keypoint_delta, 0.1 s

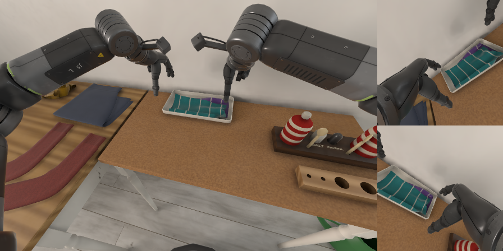R 118 281 428, -2 100 8, 24 -7 97, 96, tips 15 -11 123, 24 102 125, 7 105 125, -10 40 66, -21 39 60. L -101 287 478, 5 100 6, -35 7 -93, 96, tips 15 11 123, 24 -103 125, 6 -105 126, -10 -40 66, -21 -39 59. Base. Head 12 36. Camera 452, -3 73 68, 100 4 0

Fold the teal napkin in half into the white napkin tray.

R509473480500500500500500500t500499500i500504499m500501500r500500500l500500500 L483476484500500500500501500t500501500i500498499m500499500r500500500l500500499 B500500500 E500500
